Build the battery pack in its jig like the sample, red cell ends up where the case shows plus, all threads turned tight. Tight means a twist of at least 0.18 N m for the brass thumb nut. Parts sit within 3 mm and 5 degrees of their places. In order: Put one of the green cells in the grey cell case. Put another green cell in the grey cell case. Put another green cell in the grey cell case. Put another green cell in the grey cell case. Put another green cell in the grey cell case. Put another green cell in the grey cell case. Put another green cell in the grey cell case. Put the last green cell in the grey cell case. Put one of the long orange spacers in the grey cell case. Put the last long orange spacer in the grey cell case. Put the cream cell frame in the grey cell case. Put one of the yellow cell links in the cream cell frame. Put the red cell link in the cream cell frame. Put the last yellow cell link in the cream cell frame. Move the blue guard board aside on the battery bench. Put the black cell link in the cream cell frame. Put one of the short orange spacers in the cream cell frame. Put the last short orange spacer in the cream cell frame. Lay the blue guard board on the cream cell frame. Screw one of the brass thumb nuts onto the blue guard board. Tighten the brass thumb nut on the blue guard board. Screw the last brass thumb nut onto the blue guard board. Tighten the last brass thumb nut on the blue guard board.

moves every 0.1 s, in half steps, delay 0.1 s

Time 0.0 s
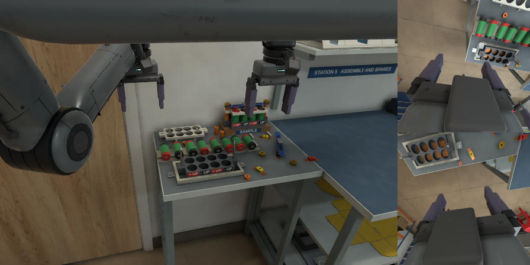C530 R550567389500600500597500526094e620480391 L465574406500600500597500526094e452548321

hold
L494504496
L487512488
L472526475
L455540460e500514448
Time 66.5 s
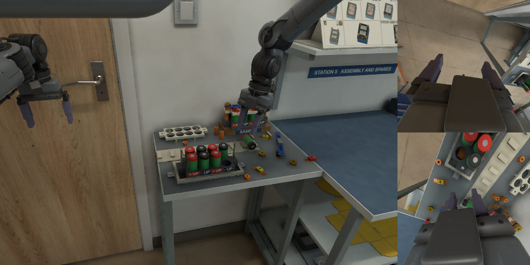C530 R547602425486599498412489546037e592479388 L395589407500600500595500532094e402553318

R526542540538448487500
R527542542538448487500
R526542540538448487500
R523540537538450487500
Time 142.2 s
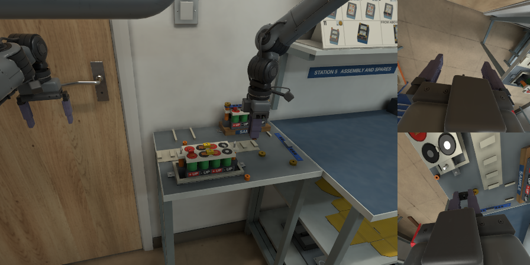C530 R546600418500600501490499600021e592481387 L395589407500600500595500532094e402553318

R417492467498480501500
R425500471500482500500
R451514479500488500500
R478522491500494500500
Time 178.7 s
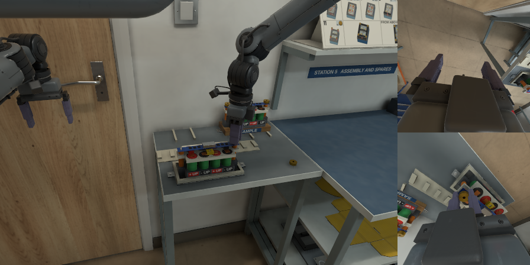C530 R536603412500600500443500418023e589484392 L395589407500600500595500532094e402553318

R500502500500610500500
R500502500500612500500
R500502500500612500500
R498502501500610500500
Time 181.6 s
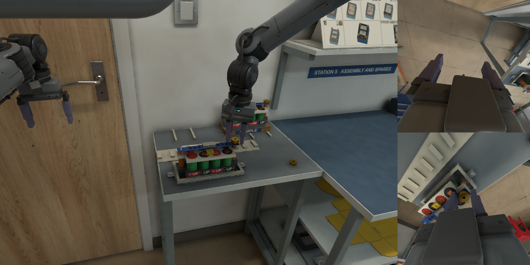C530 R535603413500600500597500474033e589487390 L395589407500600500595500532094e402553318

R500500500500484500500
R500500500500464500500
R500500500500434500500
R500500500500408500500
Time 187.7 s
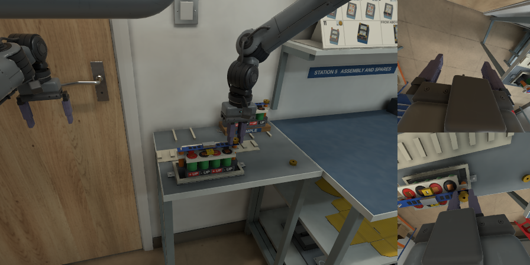C530 R535604412500600500600500506023e589487389 L395589407500600500595500532094e402553318

R500500500500548500500
R500500500500524500500
hold
hold
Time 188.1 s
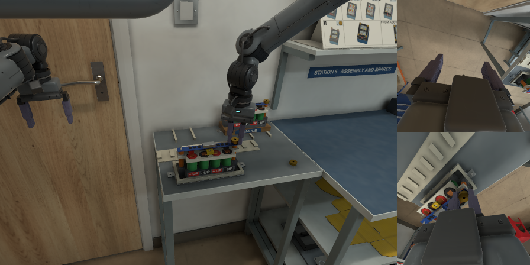C530 R535604412500600500596500473023e589487390 L395589407500600500595500532094e402553318

R500500500500500500510
hold
hold
hold
hold
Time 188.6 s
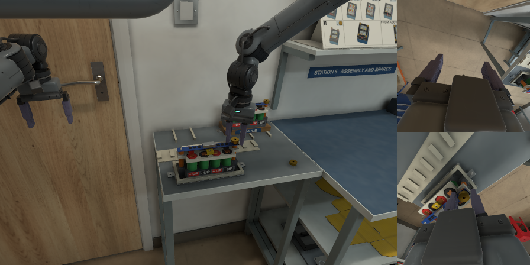C530 R535604412500600500596500473033e589487390 L395589407500600500595500532094e402553318

hold
R500500500500496500500
R500500500500484500500
R500500500500466500500
R500500500500434500500
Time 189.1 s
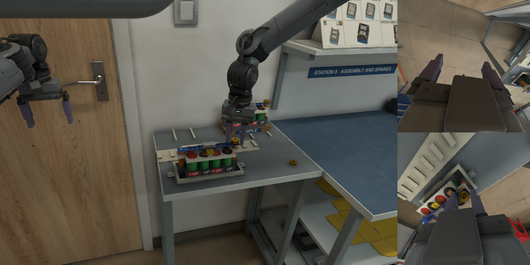C530 R535604412500600500598500482033e589487390 L395589407500600500595500532094e402553318

R500498500500406500500
R500498500500394500500
R500500500500388500500
R500500500500386500500
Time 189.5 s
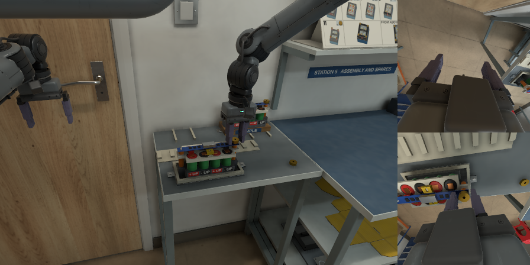C530 R535604412499600500586500551033e589486390 L395589407500600500595500532094e402553318

R500500500500386500500
R500500500500386500500
R500500500500386500500
R500500500500386500500e498494507
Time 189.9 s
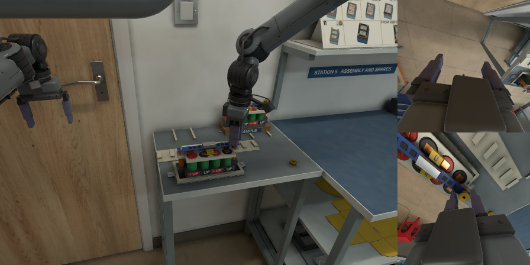C530 R535604412500600500515500599033e589486390 L395589407500600500595500532094e402553318

R500500500500386500500
R500500500502386499500
R499500498500386500500
R500500500500386500500
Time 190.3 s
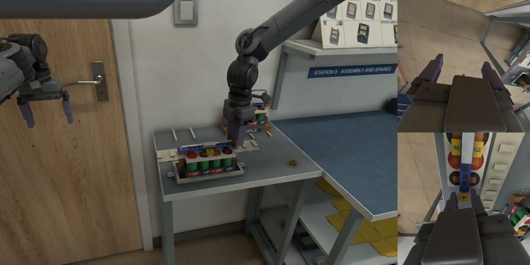C530 R535604412500600500434500575033e589486391 L395589407500600500595500532094e402553318

R501500502500384500500
R500500500500384500500
R500500500500386500500
R500500500500386500500e499494504
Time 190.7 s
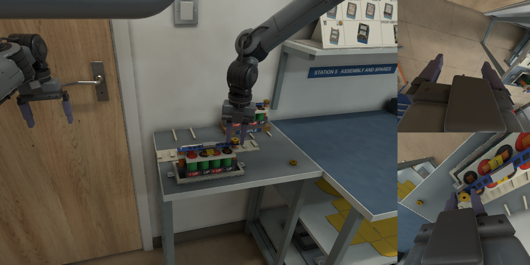C530 R535604412500600500400500496033e589486391 L395589407500600500595500532094e402553318

R500500500500386500500
R498500501500386500500
R500500500500386500500
R500500500500386500500
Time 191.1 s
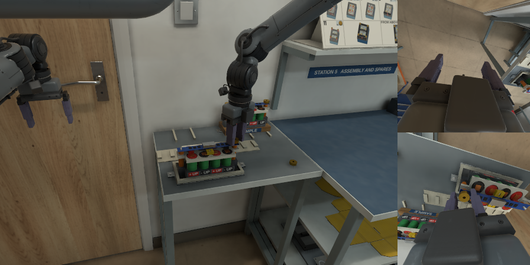C530 R535604412501600500439500421033e588485392 L395589407500600500595500532094e402553318

R500500500500386500500
R500500500498390501500e497496505
R500500500498398501500
R500500500500424500500
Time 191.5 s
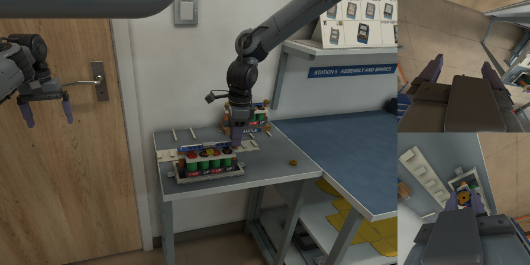C530 R535604412500600500519500402033e588484393 L395589407500600500595500532094e402553318

R500500500500452500467
R500500500500476500500
hold
hold
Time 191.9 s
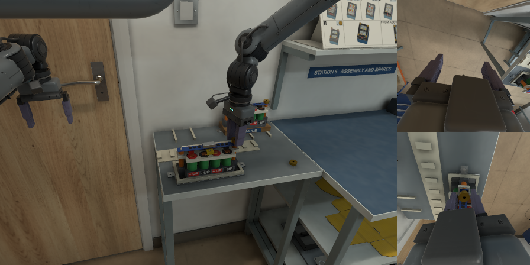C530 R535604412500600500550500413024e588484393 L395589407500600500595500532094e402553318

R500500500500504500500
R500500500500516500500
R500500500500536500500
R500500500500566500500
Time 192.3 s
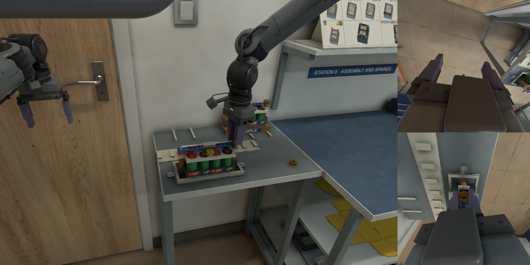C530 R535604412500600500542500409023e588484393 L395589407500600500595500532094e402553318

R500500500500592500500
R500500500500606500500e499498503
R500500500500612500500
R500500500500614500500
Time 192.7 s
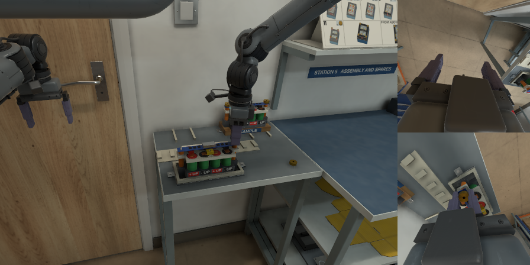C530 R535604412500600500472500404023e588484393 L395589407500600500595500532094e402553318

R500500500500614500500
R500500500500614500500
R500500500500614500500
R500500500500616500500
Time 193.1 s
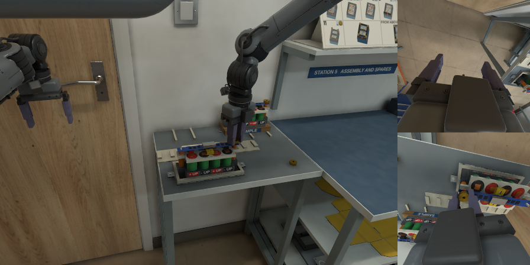C530 R535604412500600500408500460023e588485392 L395589407500600500595500532094e402553318

R500500500500616500500
R500500500500614500500
R500500500500614500500e499498503
R500500500500614500500
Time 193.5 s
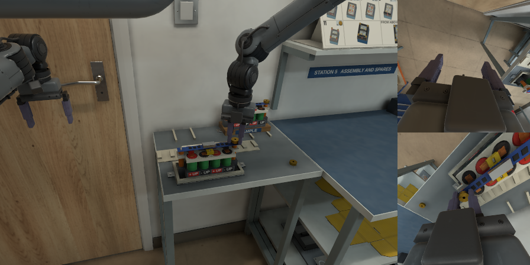C530 R535604412500600500411500546023e589486391 L395589407500600500595500532094e402553318

R500500500500614500500
R500500500500616500500
R500500500500616500500
R500500500500614500500
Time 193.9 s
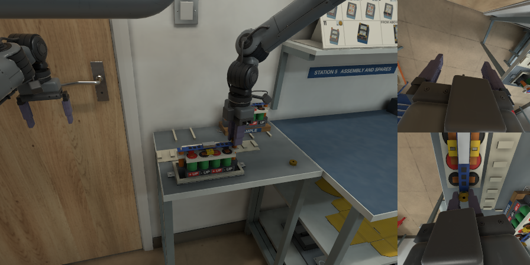C530 R535604412500600500479500598023e589486391 L395589407500600500595500532094e402553318

R500500500500614500500
R500500500500614500500
R500500500500614500500
R500500500500614500500e499498503
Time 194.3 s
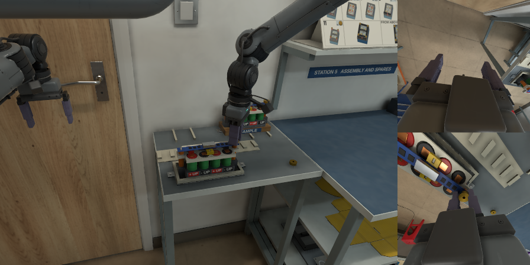C530 R535604412500600500562500579023e589487390 L395589407500600500595500532094e402553318

R500500500500614500500
R500500500500610500500
R500500500500602500500
R500500500500578500500
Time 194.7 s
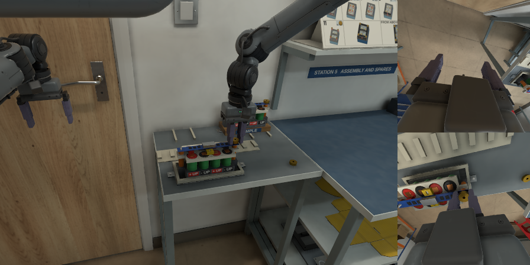C530 R535604412500600500600500506023e589487390 L395589407500600500595500532094e402552318

R500500500500548500500
R500500500500524500500
hold
hold
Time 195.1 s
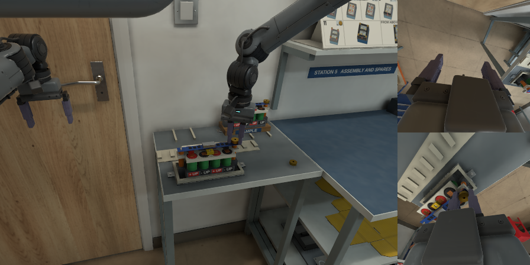C530 R535604412500600500596500473023e589487390 L395589407500600500595500532094e402552318

R500500500500500500510
hold
hold
hold
R500500500500496500500
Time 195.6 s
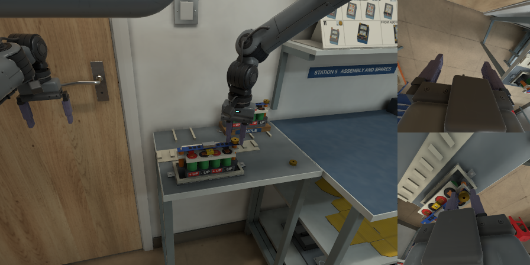C530 R535604412500600500596500473033e589487390 L395589407500600500595500532094e402552318

R500500500500484500500
R500500500500464500500
R500500500500434500500
R500498500500408500500
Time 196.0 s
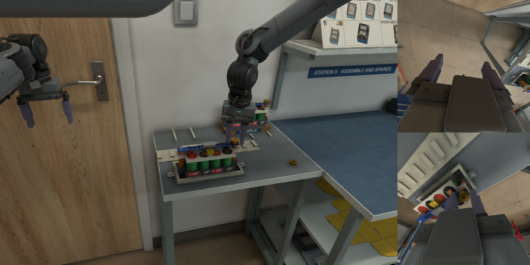C530 R535604412500600500600500494033e589487390 L395589407500600500595500532094e402552318

R500498500500394500500
R500500500500388500500e498494507
R500500500500386500500
R500498500500386500500
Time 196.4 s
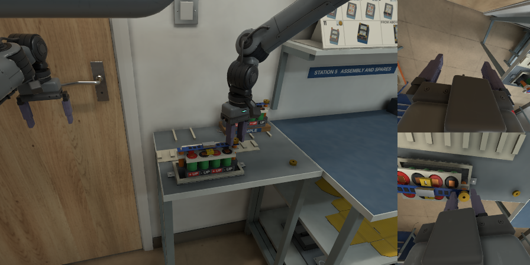C530 R535604413500600500572500569033e589486391 L395589407500600500595500532094e402553318

R501500497500386500500
R500500500500386500500
R500500500500386500500
R500500500500386500500
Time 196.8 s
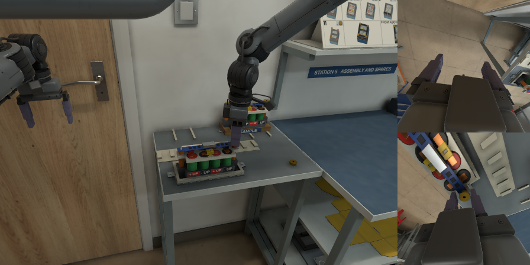C530 R535604412500600500493500600033e589486391 L395589407500600500595500532094e402553318

R500500500500386500500
R500500500500386500500e494496508
R500500500500384500500
R501500502500386500500
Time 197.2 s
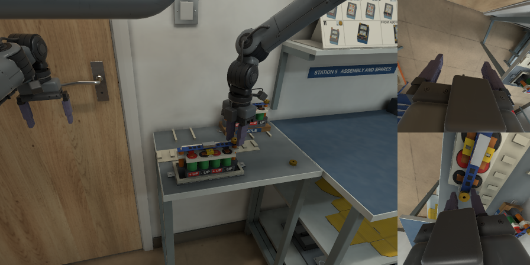C530 R535604412500600500419500558033e589485392 L395589407500600500595500532094e402553318

R499502498500386500500
R500500500500386500500
R500500500500386500500
R500500500500386500500
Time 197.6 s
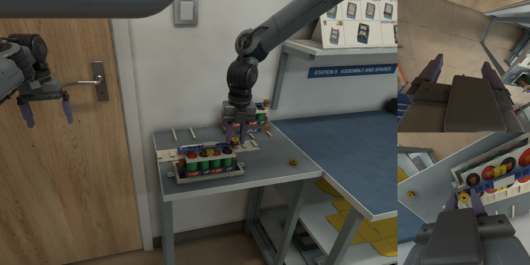C530 R535604412500600500403500475033e588485392 L395589407500600500595500532094e402553318

R500500500500386500500
R500500500501386502500
R500500500501386502500e497492505
R500500500500386500500
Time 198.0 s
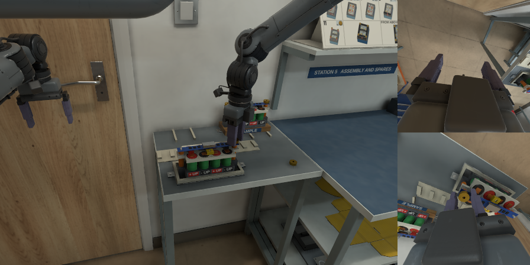C530 R535604412500600500457500409033e588484392 L395589407500600500595500532094e402553318

R498498501500388500500
R499500498500398500500
R502500499500424500500
R500500500500452500467
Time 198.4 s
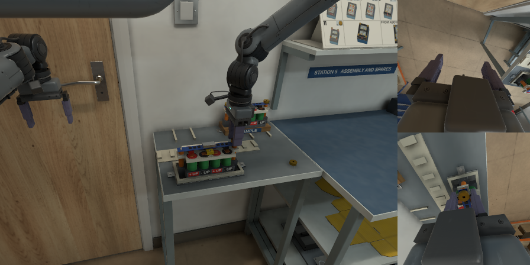C530 R535604412500600500535500406033e588484393 L395589407500600500595500532094e402553318

R500500500500476500500
hold
hold
hold
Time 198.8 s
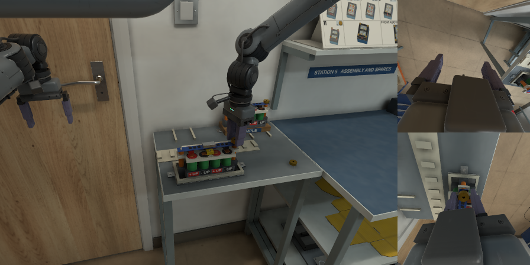C530 R535604412500600500550500413024e588484393 L395589407500600500595500532094e402553318

hold
R500500500500504500500
R500500500500516500500
R500500500500534500500
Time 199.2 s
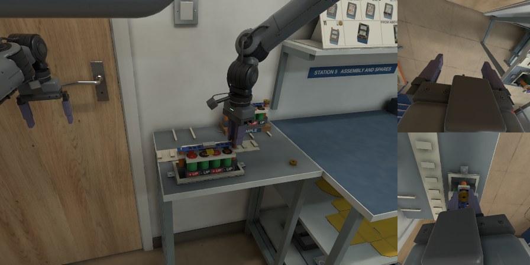C530 R535604412500600500547500412023e588484393 L395589407500600500595500532094e402553318

R500500500500566500500
R500500500500594500500
R500500500500606500500
R500500500500612500500
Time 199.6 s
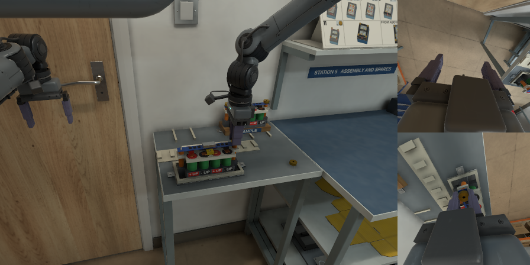C530 R535604412500600500493500400023e588485392 L395589407500600500595500532094e402553318

R500500500500614500500e499500503
R500500500500614500500
R500500500500614500500
R500500500500614500500
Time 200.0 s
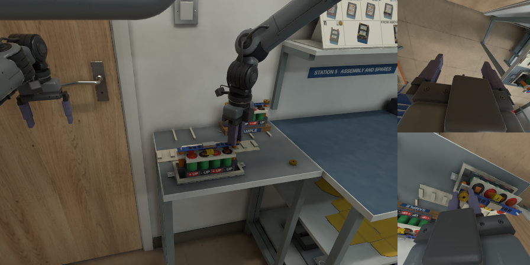C530 R535604412500600500419500442023e588485392 L395589407500600500595500532094e402553318

R500500500500614500500
R500500500500614500500
R500500500500616500500
R500500500500616500500
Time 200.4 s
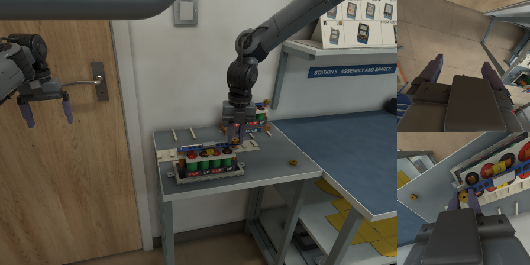C530 R535604412500600500403500525023e589486391 L395589407500600500595500532094e402553318

R500500500500614500500e499498503
R500500500500614500500
R500500500500614500500
R500500500500614500500
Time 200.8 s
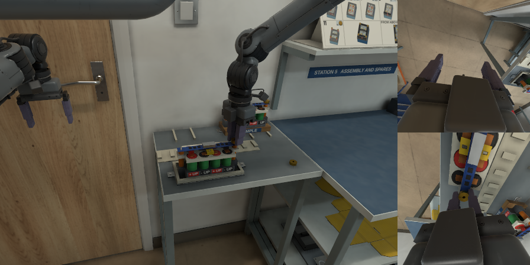C530 R535604412500600500458500591023e589486391 L395589407500600500595500532094e402553318

R500500500500614500500
R500500500500614500500
R500500500500616500500
R500500500500616500500
